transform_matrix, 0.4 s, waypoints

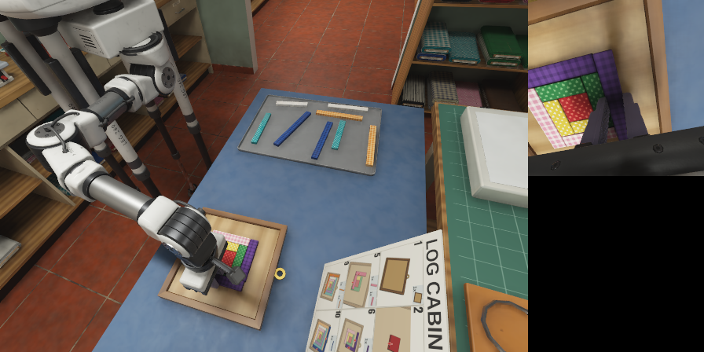R 712 -346 41, 0 0 -100, 26 -97 0, 20. Base. Camera 958 -429 638, -40 50 -77, 84 54 -9
matrix: 0.965 0.262 -0.005 0.712 0.262 -0.965 -0.002 -0.346 -0.005 0.001 -1.000 0.041; gripper: 0.020
base: 0.000 0.000 0.000

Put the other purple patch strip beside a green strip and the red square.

matrix: 0.965 0.262 -0.004 0.712 0.262 -0.965 -0.002 -0.344 -0.004 0.001 -1.000 0.039; gripper: 0.000
